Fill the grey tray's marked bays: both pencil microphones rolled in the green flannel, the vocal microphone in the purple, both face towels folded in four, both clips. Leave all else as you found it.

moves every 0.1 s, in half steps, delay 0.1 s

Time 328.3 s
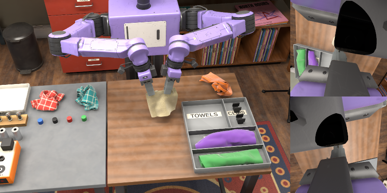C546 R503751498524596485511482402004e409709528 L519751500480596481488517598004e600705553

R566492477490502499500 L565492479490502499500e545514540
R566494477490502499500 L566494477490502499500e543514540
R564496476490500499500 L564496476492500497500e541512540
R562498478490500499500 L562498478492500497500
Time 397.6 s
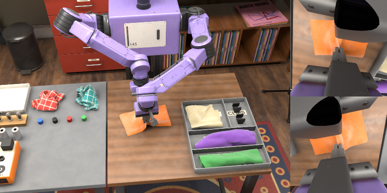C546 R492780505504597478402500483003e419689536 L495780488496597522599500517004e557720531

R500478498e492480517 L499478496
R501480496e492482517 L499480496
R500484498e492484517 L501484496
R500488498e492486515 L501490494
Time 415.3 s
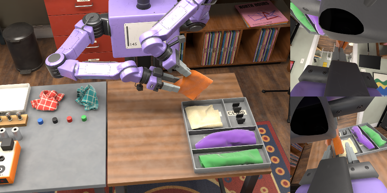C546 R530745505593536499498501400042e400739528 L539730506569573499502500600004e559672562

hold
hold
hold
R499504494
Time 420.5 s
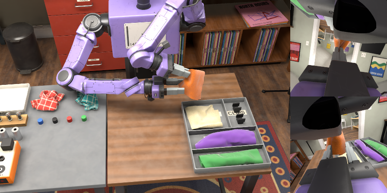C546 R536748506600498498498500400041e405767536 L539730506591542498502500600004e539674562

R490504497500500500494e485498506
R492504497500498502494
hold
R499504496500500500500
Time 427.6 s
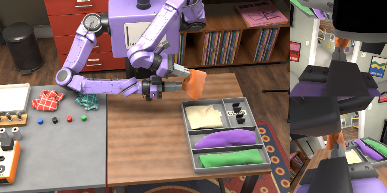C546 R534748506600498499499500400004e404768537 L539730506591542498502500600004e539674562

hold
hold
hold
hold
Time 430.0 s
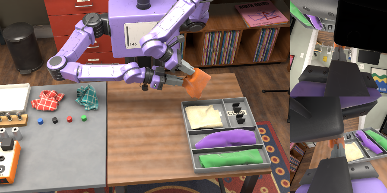C546 R535746511596527500500500400004e400743529 L544732511575566500500500600004e557670565

R500498514500498530500e512432489 L516510514500498530500
R500498514502498531500 L518510515500498530500
R500498514500498530500 L516508514500498530500
R500500512500500528500 L516506514502498529500
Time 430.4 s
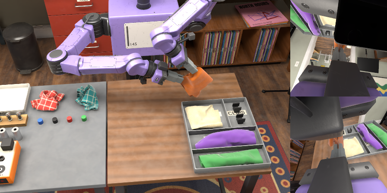C546 R535745514591541501501500400004e403733527 L547733514564577500499501600004e570671567

R502502512500498528500 L516506514502498527500
R503504510500498526500 L515508512501498524500
R503504508501498524500 L515510512499498524500
R505504509499498524500 L515510510499498524500
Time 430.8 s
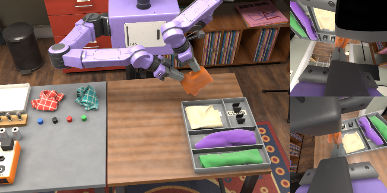C546 R535745517582557502502501400004e407724525 L550734517549587501498500600004e581672570

R507504511499498524500 L516512512499498524500
R511506512498498526500 L518514513498498526500
R513506512498498528500 L520516513498498526500
R513506512498498528500e546452500 L520518513500498528500
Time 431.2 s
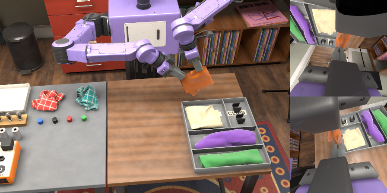C546 R536746519573568502503500400004e412717525 L553735519536593500497501600004e591676574

R515506512500498530500 L520520513500498526500e571540540
R515506512500498528500 L520522515500496528500
R516506512498498528500 L520522515498496526500
R516504512498496528500 L520522515498496528500e571562542
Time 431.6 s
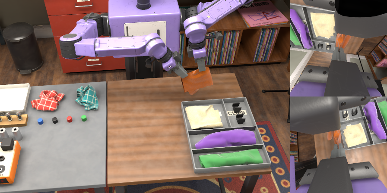C546 R538746521562578503504500400004e421711524 L556738522522598500496500600004e603683578

R518504513498496528500 L520522513498498526500e570572538
R517504510498498528500 L520524513500498526500
R519504511498498526500 L521524511500498526500
R517504510498498526500 L521522511499498524500
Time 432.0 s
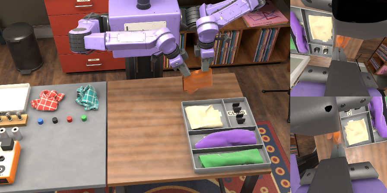C546 R541747524547588503506500400004e431705526 L560742525504600500494500600004e613694583

R517504510499498524500 L519522511499498524500
R517504510499498522500 L517520510499498522500
R515504508499498520500 L515520510499498520500
R515502506500498518500 L513518508500498518500
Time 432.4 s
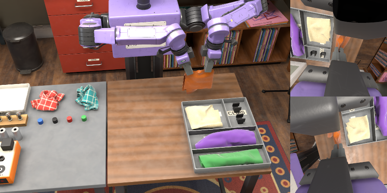C546 R544747526534594502507500400004e441700528 L563745527490599499493500600004e620704588

R513502506500498516500 L511518506500498516500
R511502506500498512500 L509516505500498514500
R510502503501498510500 L508514503501498510500
R506502501499500508500 L506510501501498508500
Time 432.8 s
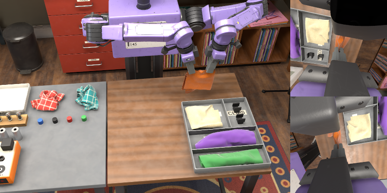C546 R546747527525597503508501400004e448698531 L565748529481598498492500600004e624711593

R504502499499500506500
hold
hold
L501502496500500500500
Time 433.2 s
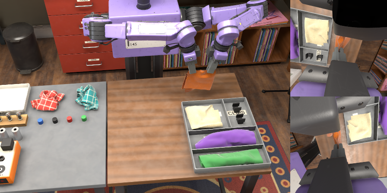C546 R547747528522598502508500400004e451697532 L566748530478598498491500600004e625714594

hold
hold
hold
L498504498
R500502498500500500520
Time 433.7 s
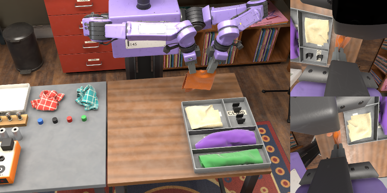C546 R547747528522598502508500400004e451697532 L566748530478598498491500600004e625714594

hold
hold
hold
hold
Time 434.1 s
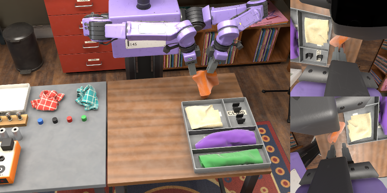C546 R547747528522598502508500400024e451697532 L566748530478598498491500600004e625714595

hold
hold
R499496496502500500503 L501496494
R493490495502500498500 L503488492
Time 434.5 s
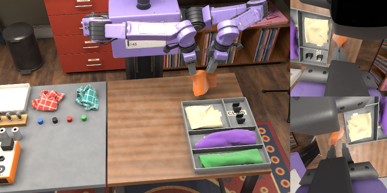C546 R547747528522598502508500400025e451697532 L566748530478598498491500600004e625714595

R479476493501500492500e462486497 L499478492500500502500
R461464491500500488500e436484493 L491468489
R441452488500500482500e408486492 L484458488e495482495
R429448488501498478503 L478452487
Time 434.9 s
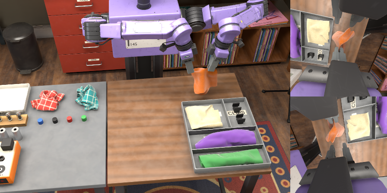C546 R543742527526596502508500400027e446696531 L566744529477597498492500600004e625713594

R423454488503498474500 L476448485
R425462486503498474500 L474444484
R431474485503500474500 L474442482
R438482483502500472500e395526504 L472440482
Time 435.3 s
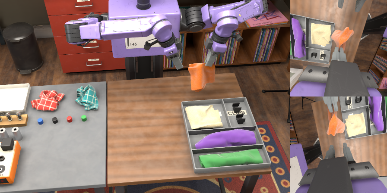C546 R530734525540591504509500400030e428697529 L562735527477597498492500600004e622706591

R442488482502500470500e394538506 L468436480
R442490480504500468500e396548510 L465432477
R440492478505500466500e397554516 L461426475
R441492476505500464500 L457424474
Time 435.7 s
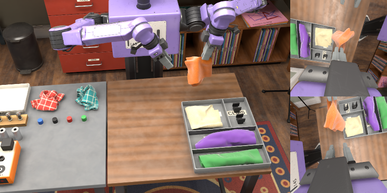C546 R520731523556583505508500400030e410704530 L556723524477597498492500600004e617697587

R443490476503500462500 L455422474
R445490474503500460503 L455422472
R447490475503498460500 L455422472
R449490475503498460500 L455424472e448452485
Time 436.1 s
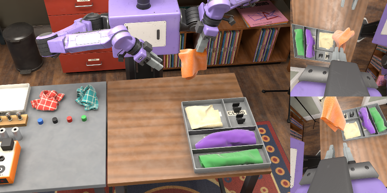C546 R511730519571570506508500400030e394715533 L550711520477597498492500600004e609687582

R451490475503498460500 L455428474
R453492475503500460500 L457434476
R457494478503500462500 L459440478
R458494480503500462500 L461448479
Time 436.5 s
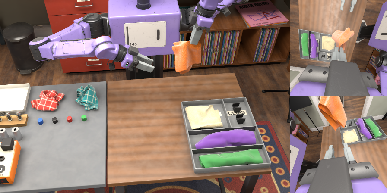C546 R502727515587549508509500400033e382726540 L542697516477597498492500600004e598679578

R464494483505500464500e459546547 L464456481
R468494484505500464500 L468464484
R472496486505500466500 L472470486
R471498488503500464500 L471474488
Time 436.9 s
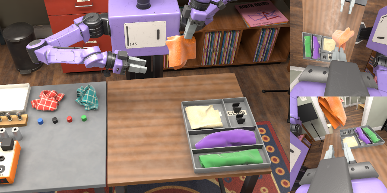C546 R496726513595529509509500400033e376734547 L535689513477597498492500600004e590674575

R471500490503500464500 L471476488
R471502490503500462500 L469478488
R473504488503500462500 L471478488
R473506488503500462500 L473480488
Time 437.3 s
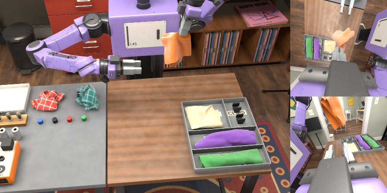C546 R491725512599508509509500400033e372741553 L530685512477597498492500600004e583672573

R475506489503500464500e483522536 L473482490
R475506489503500466500e483516534 L475484491
R477508489504500468500e486504526 L477484491
R479508491504500470500e489502523 L479486491
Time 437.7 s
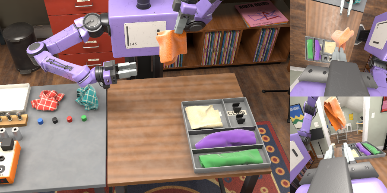C546 R486726510599487509509499400033e370746558 L526681511477597498492500600004e578670571

R483508492503500474500e489502521 L483488492
R487506494501500478500e492504517 L485492492
R491506495500500484500e494502513 L491494493
R493504495502500488500 L493496493
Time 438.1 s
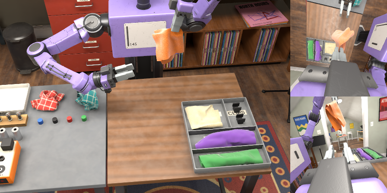C546 R483727510596473508509500400033e370748560 L523679510477597498492500600004e573670570

R497504495 L497498495
hold
hold
hold
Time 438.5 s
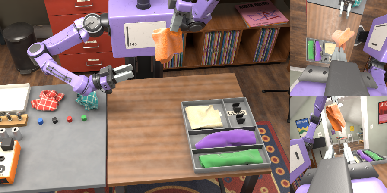C546 R482727509595469508509500400033e370749560 L522678510477597498491500600004e572670569

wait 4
R501502496 L501502496500498500500
R503500494498500500500 L501502496500496500500
R505500495496502497500 L501502496500494500500
R509498495 L501502496500490500500
R511496493494504497500 L499502496500486500500
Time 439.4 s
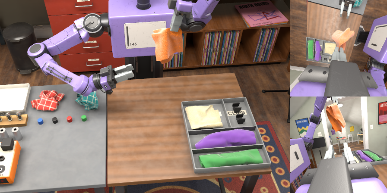C546 R483727509595469508508499400033e370749560 L522679510477597497489500599004e572670569

R513494494495504495497 L498500498500482500500
R515494492493506495500 L500500498500480500500
R517492490493506495500 L500500498500478500500
R519492491491506495500 L500502498500476500500
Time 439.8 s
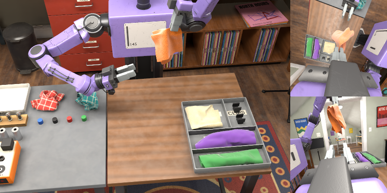C546 R485726508594467507505495400030e371750558 L522678510478597495479500598004e572669571

R519490491489506494500 L500502498502474500500
R519490491489508492500 L500502498502472500500
R521488491489508492500 L500502498500470500500e508488529
R524488489489508492500 L498502498500470500500
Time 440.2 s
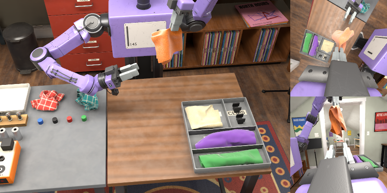C546 R488724508593464506502489401030e373753556 L522678510478597493466500594004e572668573

R524488489489508492500 L500502498500470500500
R524488489489508492500 L500500498500470500500e510490528
R522490489489508492497 L500502498500470500500
R521490491489508492500 L500502498500470500500e513494522
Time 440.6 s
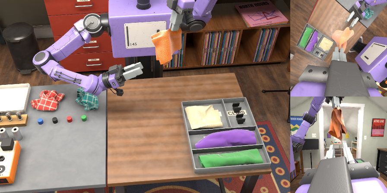C546 R492721506592460504497483402030e376756553 L522679511480597489450500587004e572667575

R519490491489508494500 L501502496500470500500e514496518
R519490491491508495500 L500502498500472500500e516500514
R519490491491508495500 L500502498500474500500
R517492490493506495500 L500502498500478500500e512498516
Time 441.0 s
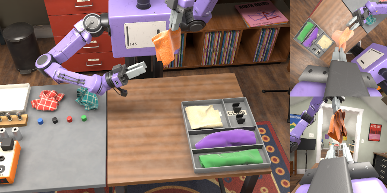C546 R496719505590457503491476403027e379758551 L522679511483597485435500576004e574667576

R515494492493506495500 L500500498500480500500
R513496492493504495500 L500502498500482500500
R511496493495504495500 L500502498502486500500e508496517
R509498495 L500502498502490500500
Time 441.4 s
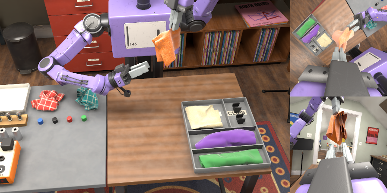C546 R498718504589455502488472405027e382761549 L522678511485597483427500568004e574667576

R505500495498502498500 L501502496500494500500e513500508
R503500496 L501502496500496500500
hold
hold
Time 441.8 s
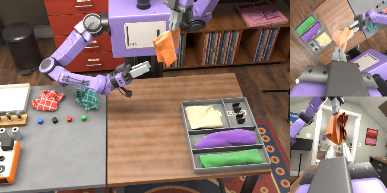C546 R499717504588453501486470406027e384762548 L522678511486597483424500565004e575668575

hold
hold
R501504496
hold
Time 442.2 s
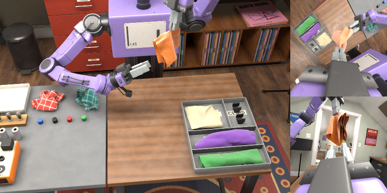C546 R499717504588453501486470406027e384762548 L522678511486597483424500565004e575668575

hold
hold
hold
hold
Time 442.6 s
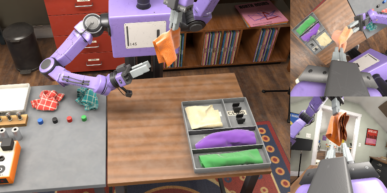C546 R499717504588453501486470406027e384762548 L522678511486597483424500565004e575668575

hold
hold
hold
R505500497
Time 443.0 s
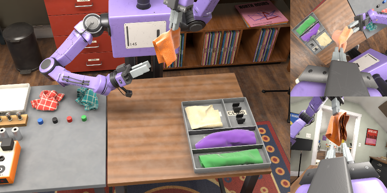C546 R499717504588453501486470406027e384762548 L522678511486597483424500565004e575668575

R510498497500500500496
R516494498
R523492497
R527492498
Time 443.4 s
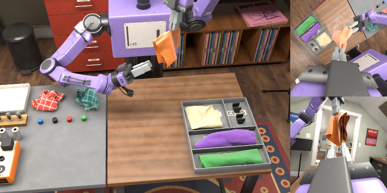C546 R501716504588453502486470406023e385762547 L522678511486597483424500565004e575668575

R531490498
R529490498
R527490498500500500497
R527490498500500500497
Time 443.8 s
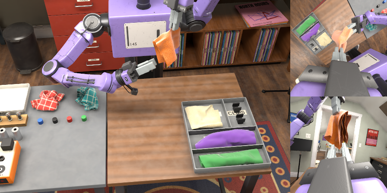C546 R506714505588453502486470406023e388762544 L522678511486597483424500565004e575668575

R527488498
R527490498
R525490497
R521492497
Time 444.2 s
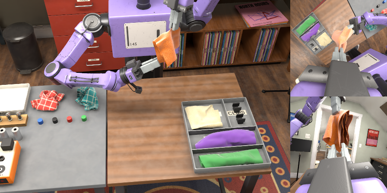C546 R510712505588453502486470406020e391762541 L522678511486597483424500565004e575668575

R515496496
R509498495
hold
hold
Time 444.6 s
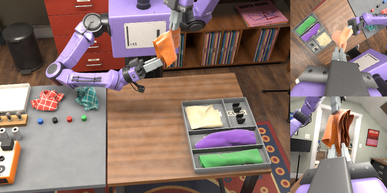C546 R513710505588453502486470406020e393762539 L522678511486597483424500565004e575668575

hold
R500504498500500500494
R501504496
hold
hold
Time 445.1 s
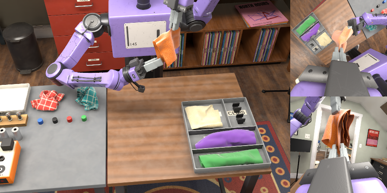C546 R513710505588453502486470406014e393761539 L522678511486597483424500565004e575668575

R501502496
R501502496500500500495
hold
R501502496
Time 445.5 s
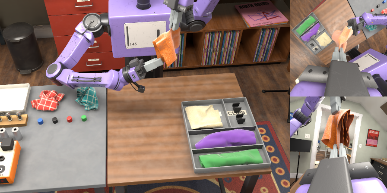C546 R513710504588453502486470406008e394761539 L522678511486597483424500565004e575668575

R501502494
hold
hold
R501502496500500500503
R500502498500500500503
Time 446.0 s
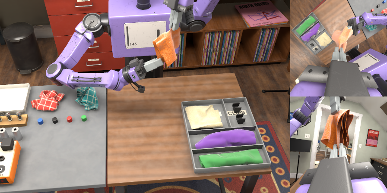C546 R513710504588453502486470406008e394761539 L522678511486597483424500565004e575668575

R500502498500500500497
hold
R501504496502500500497
hold
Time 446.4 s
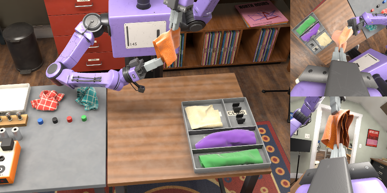C546 R513710504588453502486470406005e394761539 L522678511486597483424500565004e575668575

R501504496500500500504
R501502496500500500500
R501502496500500500497
hold
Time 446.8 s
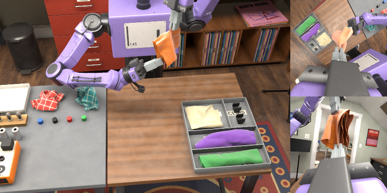C546 R513710504588453502486470406002e394761539 L522678511486597483424500565004e575668575

hold
R500504498500500500504
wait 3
R501502496
hold
hold
R499502496502500502500 L501504496500500502500
R497500495501500504500
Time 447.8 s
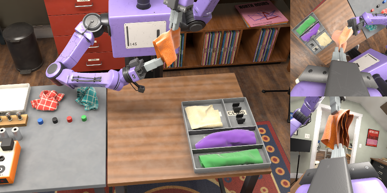C546 R513710504588453502486470406002e394761539 L522678511486597483424500565004e575668575

R493500495503500510500 L503508494497502504500
R491498495502498514500 L503510494495504505500
R485496492503498521500 L505514493493506505500
R483492492505498525500 L507518493493508507500
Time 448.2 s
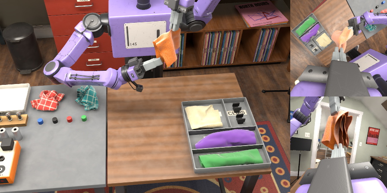C546 R512710504591458501488471405002e391757539 L523679511484597482424500565004e577668575

R479490491506498531500 L509520493493508509500
R477490491508498533500 L509522493492510511500
R475490491507498535500 L509524491490510511500
R473488488507498537500 L509526491490510511500
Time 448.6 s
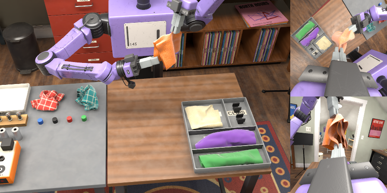C546 R509708503596473502494472404002e384743539 L524682510478595478428499569004e583670576

R471488488507498539500 L509526491490512511500
R471488488509498540500 L509526491490512511500
R473488490509498540500 L507526491490512511500
R473488490509498540500 L507528491490510511500
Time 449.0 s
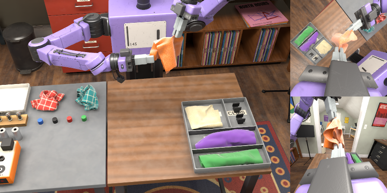C546 R505706502600491502500475403002e380726543 L525686509472593475432499573004e591674577

R475488491509498540500 L505526491490510511500
R477490491507498537500 L503526490490510511500
R481490491507498535500 L501524492490510511500
R483492492506500533500 L497526492492510511500
